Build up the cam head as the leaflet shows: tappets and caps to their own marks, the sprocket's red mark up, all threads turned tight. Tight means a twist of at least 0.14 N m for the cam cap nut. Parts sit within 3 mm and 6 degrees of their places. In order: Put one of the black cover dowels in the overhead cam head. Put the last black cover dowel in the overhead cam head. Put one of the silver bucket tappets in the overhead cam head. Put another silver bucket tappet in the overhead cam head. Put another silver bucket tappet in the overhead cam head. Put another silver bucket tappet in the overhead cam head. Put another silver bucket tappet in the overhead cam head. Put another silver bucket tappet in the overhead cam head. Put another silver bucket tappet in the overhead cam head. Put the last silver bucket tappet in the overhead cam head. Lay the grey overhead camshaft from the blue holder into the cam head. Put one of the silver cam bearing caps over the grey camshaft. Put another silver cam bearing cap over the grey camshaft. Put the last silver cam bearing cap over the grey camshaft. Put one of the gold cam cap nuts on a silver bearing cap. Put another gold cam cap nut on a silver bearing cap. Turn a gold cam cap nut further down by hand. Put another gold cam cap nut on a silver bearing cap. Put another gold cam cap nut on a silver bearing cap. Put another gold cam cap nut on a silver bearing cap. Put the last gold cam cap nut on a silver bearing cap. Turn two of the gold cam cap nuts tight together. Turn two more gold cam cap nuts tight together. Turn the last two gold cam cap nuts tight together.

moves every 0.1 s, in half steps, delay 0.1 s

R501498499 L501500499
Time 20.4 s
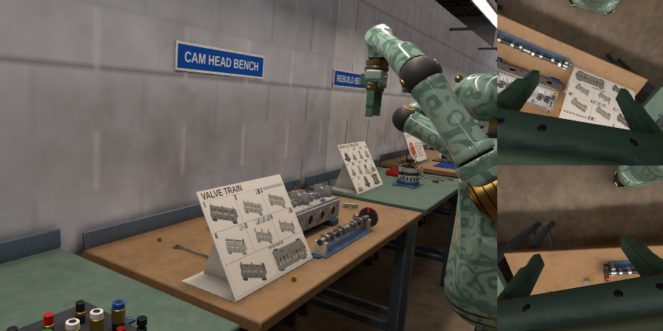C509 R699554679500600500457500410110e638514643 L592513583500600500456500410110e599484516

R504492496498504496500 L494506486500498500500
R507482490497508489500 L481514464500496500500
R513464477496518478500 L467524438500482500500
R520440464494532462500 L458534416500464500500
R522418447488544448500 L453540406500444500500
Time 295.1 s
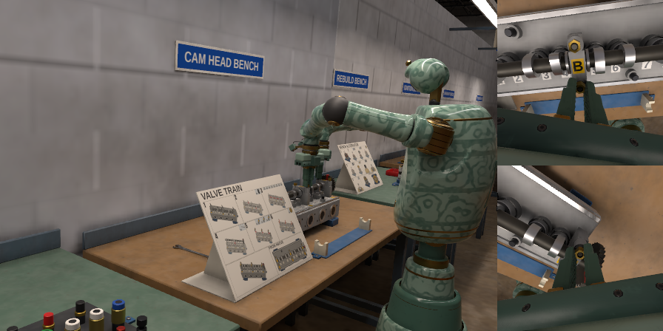C509 R579587723500600500495500600012e635525769 L562588675501600501588499547012e570510606

R503498500500616500500 L501498499500612500500
R501498499500614500500 L501498499500612500500
R501498499500614500500 L501498499500612500500
R501498499500614500500 L501498499500612500500
R501498499500614500500 L501498499500610500500
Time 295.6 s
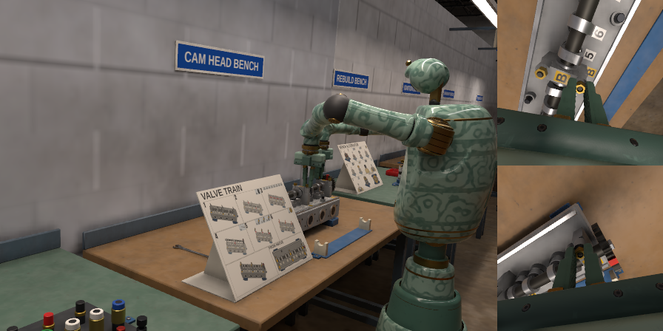C509 R579587723500600500587500549012e635531769 L562588675501600501583500445012e570508606

R501498499500614500500 L501498499500610500500
R500498500500614500500 L500498500501612501500
R500498500500616500500 L500498500501612501500
R500498500499616501500 L500498500499612501500
R500498500499616501500 L500498500499612501500
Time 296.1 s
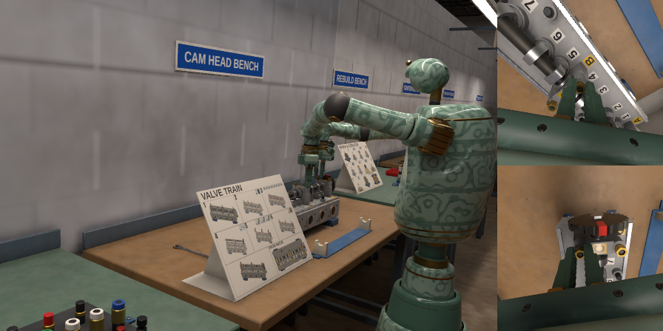C509 R579587723500600500583500444012e635538768 L562588675501600501492501400012e571507607

R500498500500606500500 L500498500500604500500
R499498499500566500500 L500498500500564500500
R499498499500522500510 L500498500500520500510
hold
R500498500 L501498499500500500500
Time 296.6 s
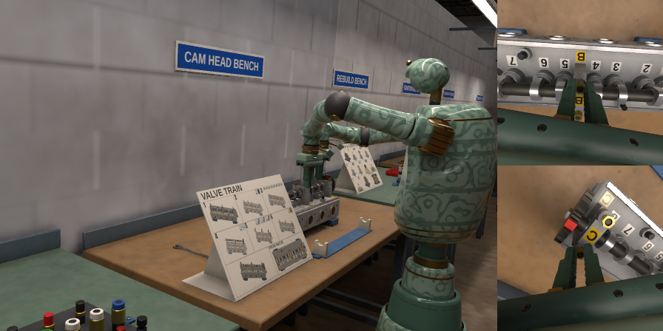C509 R579587723500600500523500403020e635543767 L562588675501600500428501430022e571506607

L501500499
R501498499501490501500 L501500499500492500500
R501500499501450501500 L503500500500452500500
R501500499500408500500 L503498500500408500500
R500498500500390500500 L500498500500388500500
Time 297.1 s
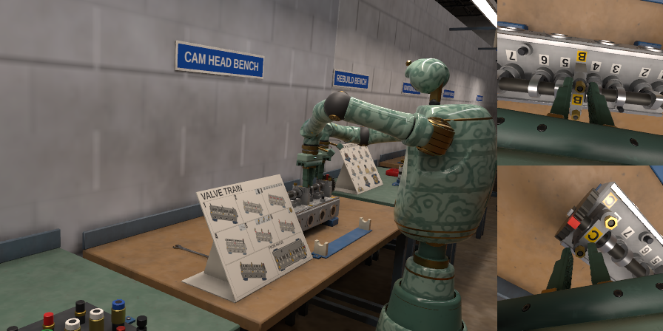C509 R579587723500600501539501408022e635542767 L562588675501600500440501420022e571506607

R500498500500388500500e501480504 L500500500501386501500e500498500
R503500500500388500500 L500500500501388501500
R503500500500386500500 L501498499500388500500
R500498500500386500500 L501498499500386500500
R500498500500388500500 L500498500500386500500
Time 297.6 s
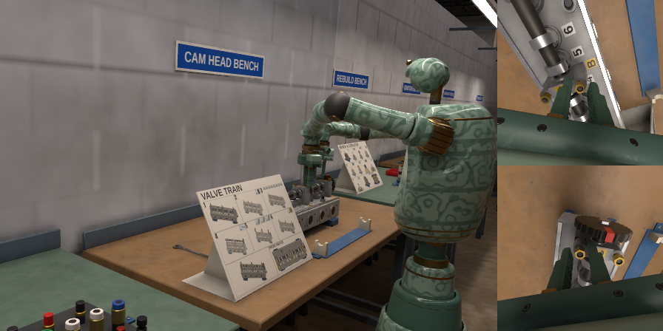C509 R579587723500600500600500491022e635535768 L562588675500600500543500409022e571507607

R501498499500388500500 L501500499501388499500
R501498499500386500500 L503500500501386501500
R501498499500386500500 L501500501500386500500
R500498500500388500500 L500498500500388500500
R500498500501388501500 L500498497500386500500
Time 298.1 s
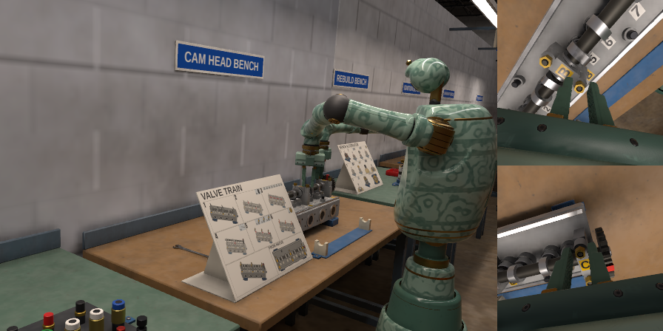C509 R579587723500600500554500584022e635528769 L562588675501600501600499496022e570509606

R501498499501388501500 L501500499500388500500
R501500499500386500500 L503500500500388500500
R500500500499388499500 L500498500501388501500
R501498501500388500500 L500498500501386501500e499504499
R503498500500386500500 L501500499500386500500
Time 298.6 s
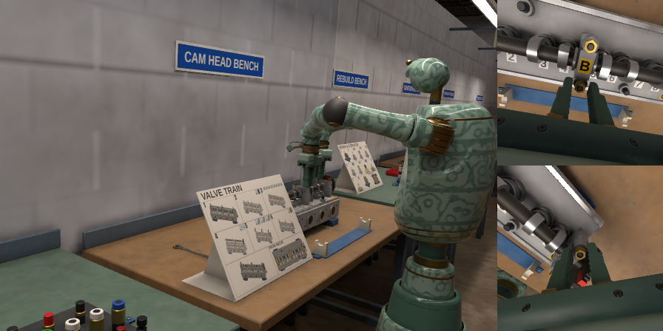C509 R579587723500600500451500587022e634522768 L562588675500600501550499586022e570511605

R501498499500388500500 L501500499500388500500
R500498500500386500500 L500498500500386500500
R501498499500386500500 L501500499500386500500
R501500499500388500500 L500500500500388500500
R501500499500388500500 L503500500500388500500
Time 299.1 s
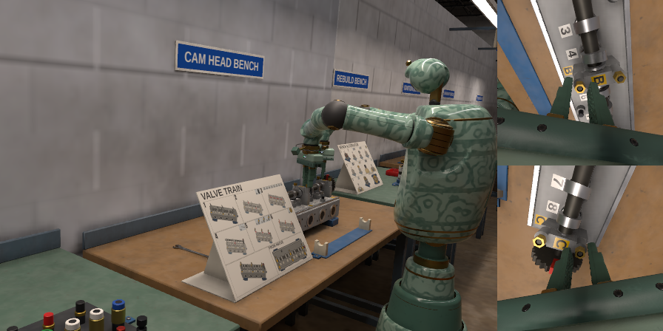C509 R579587723500600500400500496022e634517767 L562588675500600501446500584022e569514605

R500498500500394500500 L501498499500394500500
R500498500500434500500 L501498499500434500500
R500498500500478500478 L500500500500478500478
hold
hold
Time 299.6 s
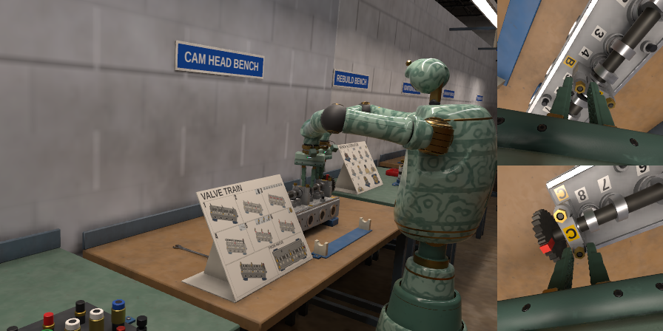C509 R579587723500600500428500430012e634514767 L562588675500600500404500527012e569517604

hold
hold
hold
R501500499500550500500 L501500499500548500500e501490501
R501500499500598500500 L501500499500598500500
R501500499500612500500 L501500499500612500500
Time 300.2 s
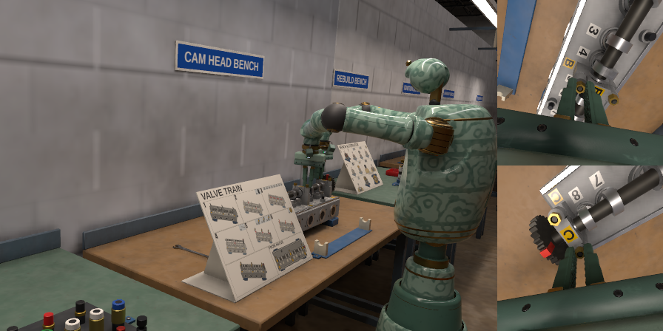C509 R579587723500600500412500452012e634515767 L562588675500600500414500551012e569516604

R501500499500612500500 L501500499500612500500
R500498500500612500500 L501500499500614500500
R500498500500614500500 L501500499500614500500
R500498500500614500500 L501498499500612500500
R500498500500612500500e501528504 L501498499500612500500
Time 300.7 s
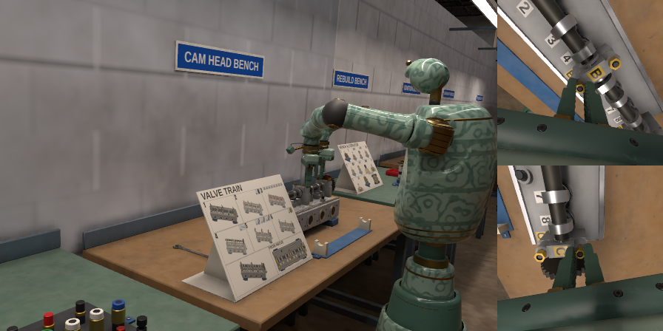C509 R579587723500600500417500555012e634519768 L562588675501600501505499600012e569512605

R500498500500612500500 L501498499499614501500
R500498500500614503500 L501498499499614501500
R500498500501614501500 L501498499500614500500
R500498500500612500500 L501498499500612500500
R500498500500614500500 L501498499500614500500
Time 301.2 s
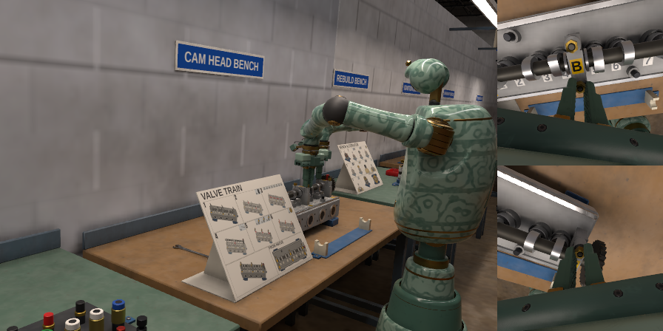C509 R579587723500600500510500600012e635526769 L562588675501600501591499542012e570510606

R500498500500614500500 L501498499500614500500
R500498500500614500500 L501498499499614501500
R500498500501614501500 L501498499499614501500
R500498500501614501500 L501498499500614500500
R500498500500614500500 L501498499500614500500
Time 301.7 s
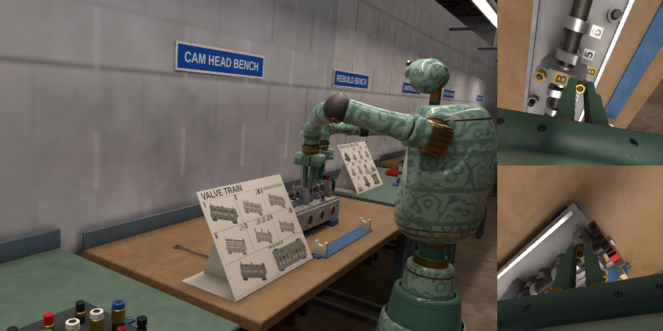C509 R579587723500600500593500537012e635532769 L562588675500600501579500438012e570508606

R500498500500612500500 L501498499500612500500
R500498500500612500500 L501498499499612501500
R500498500501614501500 L500498500499614501500
R500498500501614501500 L500498500500614500500
R500498500499612501500 L500498500500614500500
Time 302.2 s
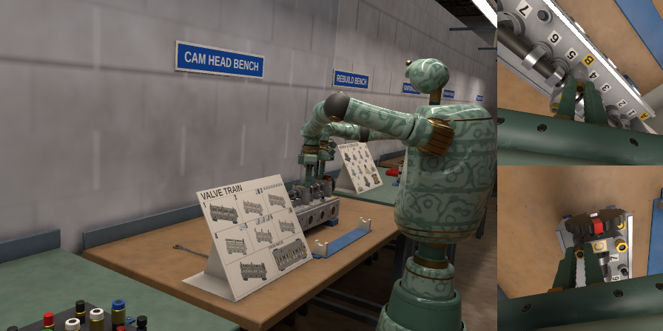C509 R579588723500600501576500434012e635539768 L562588675501600501482501402012e571507607

R500498500499604501500 L500498500499606501500
R500498500500566500500 L500498500499566501500
R500498500500522500510 L500498500500522500510
hold
hold
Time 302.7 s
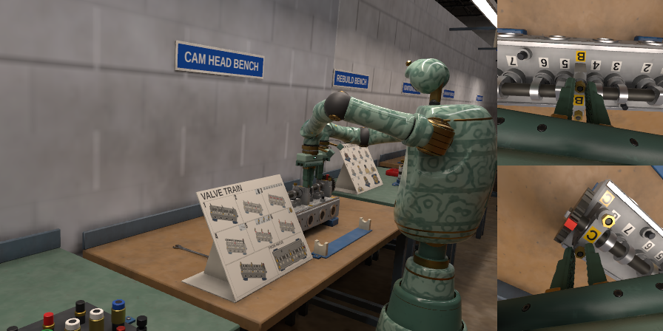C509 R579587723500600500523500403023e635544767 L562588675501600501428501431022e571506607

hold
R501498499500492500500 L501498499500492500500
R501498499500452500500 L501498499500452500500
R501500499500408500500 L503500500500408500500
R501500499500388500500 L503500500500388500500e500500500
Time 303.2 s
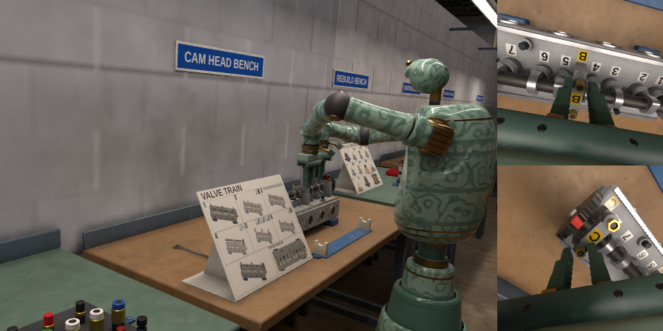C509 R579587723500600500548500412022e635542767 L562588675501600501448501414022e571506607

R501498499500386500500 L501498499500386500500
R501498501500386500500 L500498500500386500500
R501500501500388500500 L500500500500388500500
R500498500500388500500 L500500500501386501500
R501498499500388500500 L501500499501386501500
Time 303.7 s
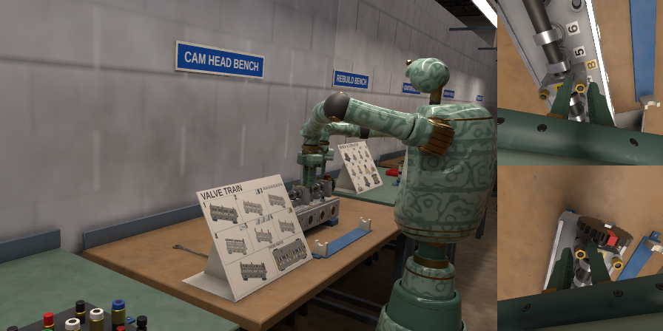C509 R579588723500600500600500502022e635534768 L562588675501600500552500415022e571507607

R501498499500386500500 L501498499500388500500
R501498499500386500500 L501498499500388500500
R501498499500388500500 L501500501500386500500e500500500
R501498499500388500500 L501500501500386500500
R500498500500386500500 L501498499501388501500
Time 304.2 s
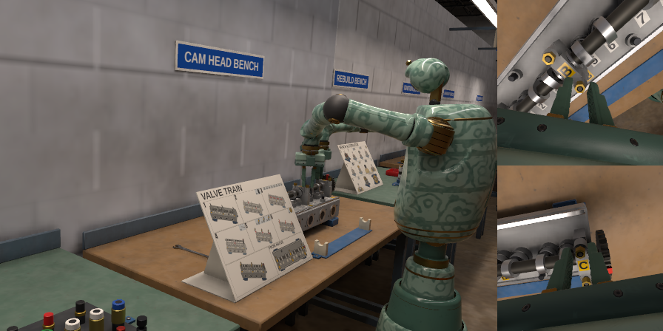C509 R579587723500600500545500589022e635527769 L562588675501600500600499507022e570509607

R500498500500386500500 L501498499501388501500
R501498499500386500500 L501500499500386500500
R501500499500388500500 L500500500500386500500
R503500500500388500500 L500498500500386500500
R500498500500386500500 L501498499500386500500
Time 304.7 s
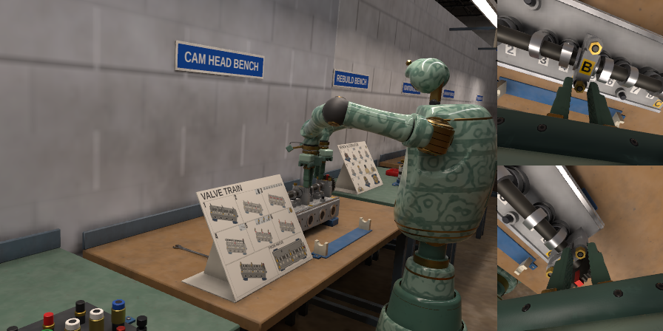C509 R579588723500600501442500581022e634521768 L562588675500600500540500591022e570511606

R500498500500386500500 L501500499500386500500
R501498499500388500500 L501500499500388500500
R501500499499386499500e497494497 L500498500500386500500
R500498500500386500500 L501498501501386501500
R503498500500386500500 L501500499500386500500e499508499
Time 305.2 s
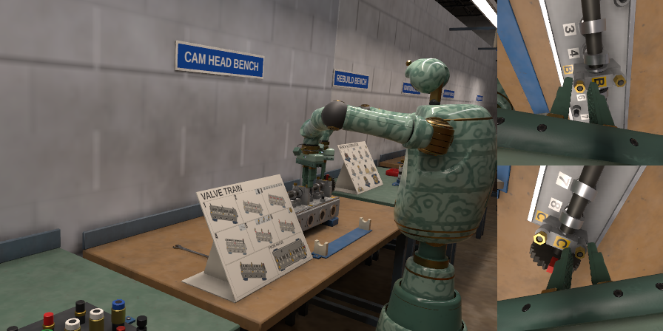C509 R579587723500600500401500485022e634517767 L562588675500600500437500578022e569514605

R503498500500394500500 L501500499500394500500
R500500500500436500500 L501500499500436500500
R500500500500478500478 L501500499500478500478
hold
hold
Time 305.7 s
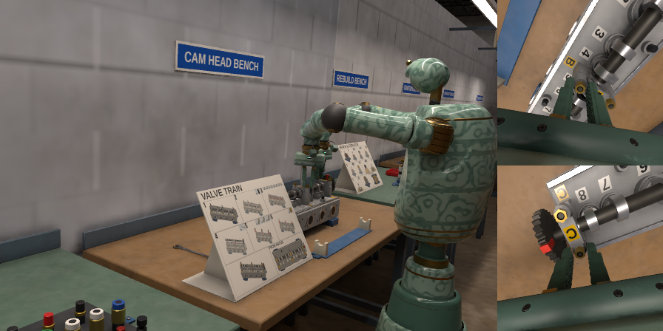C509 R579587723500600500428500430012e634515767 L562588675500600500404500527012e569516604

hold
R501498499500510500500 L501498501500508500500
R501498499500550500500 L501498501500550500500
R501498499500592500500 L501498501500592500500
R501498499500610500500 L503498500500610500500
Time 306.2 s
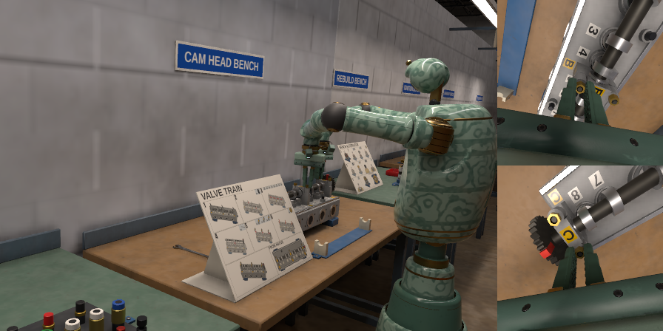C509 R579587723500600500412500452012e634515767 L562588675501600500414500551012e569515604

R501498499500612500500 L503498500500614500500
R501498499500612500500 L503498500500612500500
R501498499500612500500 L503498500500612500500
R501498499500612500500 L503498500500614500500
R501498499499614501500 L503498500500614500500
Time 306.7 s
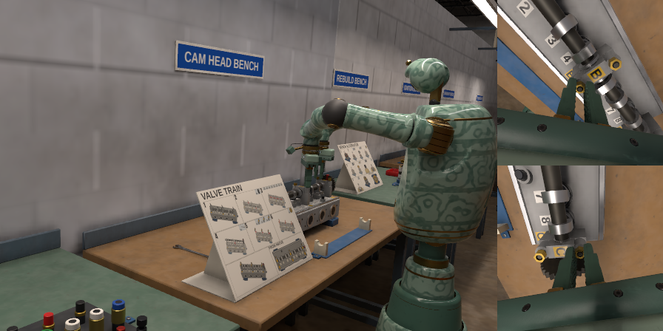C509 R579588723500600500416500555012e634519768 L562588675501600500505500600012e569512605

R500498500499614501500 L503498500500612500500
R500498500500612500500 L503498500500614500500
R500498500500614500500 L501498499500614500500
R500498500500614500500 L501498499500614500500
R500498500500612500500 L501498499500612500500
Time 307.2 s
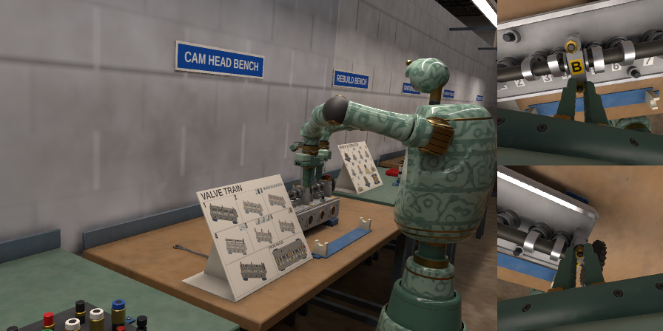C509 R579588723500600500510500599012e635524769 L562588675501600501591499541012e570510606

R500498500501612501500 L501498499500612500500
R500498500501614501500 L501498499500612500500
R500498500500614500500 L501498499500612500500
R500498500500612500500 L501498499500614500500
R500498500500612500500e501530499 L501498499500614500500
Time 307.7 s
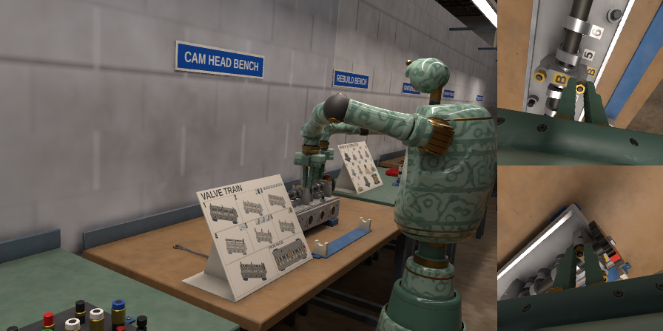C509 R579588723500600500593500537012e635530769 L562589675501600501579500439012e570508607

R500498500500614500500 L501498499500614500500
R500498500501614501500 L500498500499614501500
R500498500500614503500 L500498500499612501500
R500498500499612501500 L500498500500612500500
R500498500500612500500 L500496500500614500500
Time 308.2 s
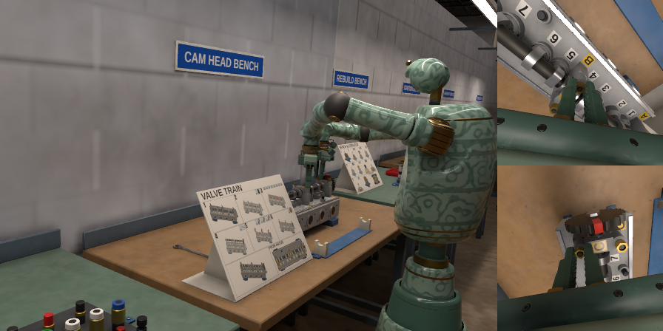C509 R579588723500600500576500434012e635538768 L562589675501600500482500402012e571507607

R500498500500606500500 L500496500500606500500
R500498500499566501500 L500496500500564500500
L500496500501522501500
R500496500500502500500
L500496500500500500500
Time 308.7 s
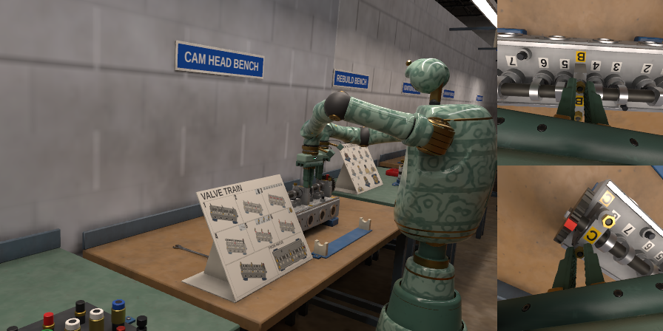C509 R579588723500600500524500403012e636543767 L562589675501600501428501430012e571506607

hold
hold
R500496500500498500510 L500496500500500500510
hold
hold
hold
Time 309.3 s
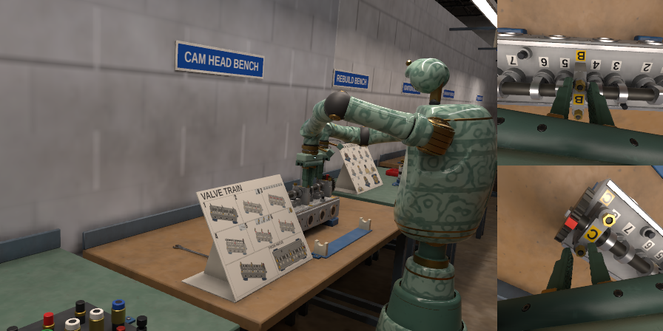C509 R579587723500600500523500403022e635543767 L562588675501600501428501430022e571506607

R501500499500492500500 L503500500500492500500
R501500499501450501500 L503500500500450500500
R503500500501408501500 L501500499500408500500
R503500500500390500500 L501500499500390500500
R500498500500388500500 L500498500500388500500e500500500
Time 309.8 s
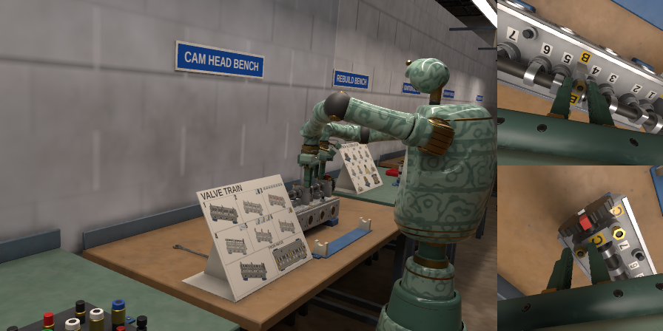C509 R579588723500600500565501424022e635540768 L562588675501600500468501405022e571507607

R500498500500386500500 L500498500500386500500
R501498499500386500500 L503500500501386501500
R501498499500388500500 L501500499501388501500
R500498500500386500500 L500498500500386500500
R500500500500388500500 L500498500500386500500
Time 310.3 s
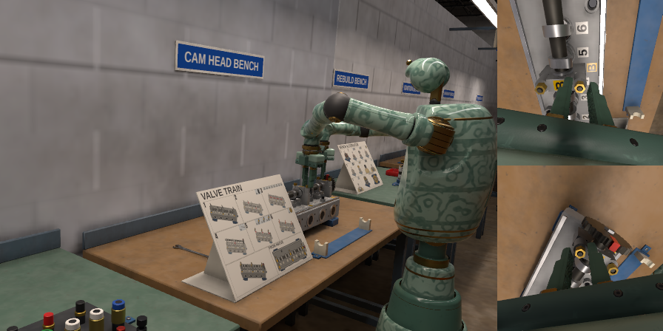C509 R579588723500600500597500523022e635533769 L562588675500600501569500428022e571508607

R501500499500386500500 L503500500500386500500
R501498499500386500500 L501500499501388499500e499502496
R501496499501388501500 L501498499501388501500
R500498500501388501500 L500498500501388501500
R501498501500388500500 L500498500500386500500
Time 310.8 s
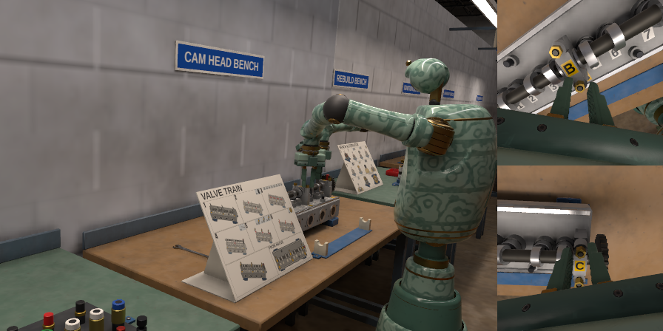C509 R579587723500600500524500597022e635526769 L562588675500600501596500528022e570509606

R501498499500386500500 L501500499500386500500
R501498499500386500500 L501500499500388500500
R501500499500388500500 L501498499500386500500
R500500500500388500500 L500498500500386500500
R500498500500386500500 L501500501500386500500
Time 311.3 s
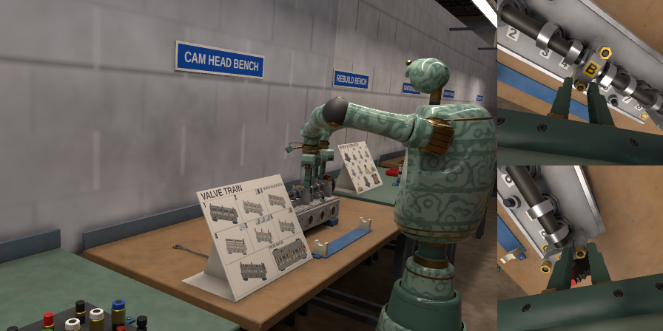C509 R579588723500600500425500566022e634520768 L562588675500600500519499598022e570511605

R500498500500386500500 L500500500500388500500
R503500500500386500500 L501500499500388500500
R501498499500388500500 L501498499500386500500
R501498499501388499500 L501500499500386500500e499508499
R500498500501394499500 L500500500500394500500
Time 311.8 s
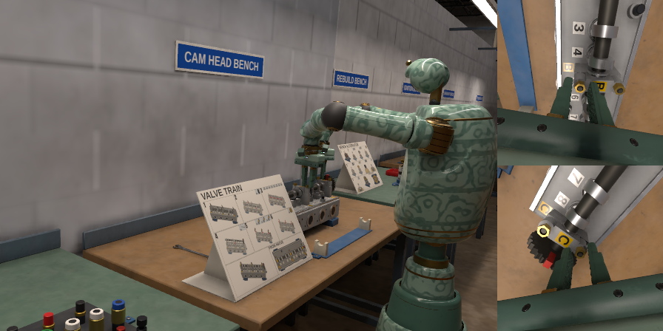C509 R579588723500600500407500465022e634516767 L562588675501600500422500562022e569515604

R500498500500434500500 L500498500500436500500
R503500500500478500478 L501498499500478500478
hold
hold
hold
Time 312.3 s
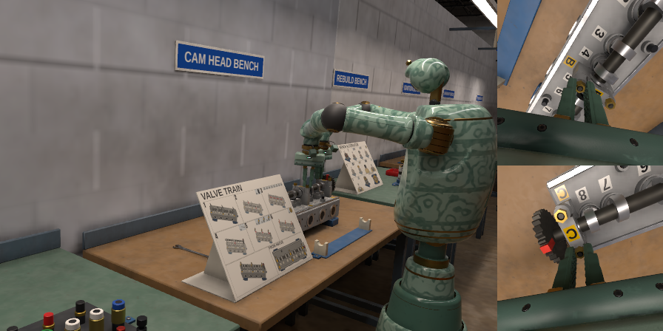C509 R579588723500600501428500430012e634514766 L562588675501600500404501527012e569516604

R500498500500508500500 L500500500500508500500
R500498500500548500500 L500500500500544500500
R500498500500592500500 L500500500500584500500
R500498500500608500500e504520507 L501500501500600500500
R500498500499610501500 L503500500500602500500
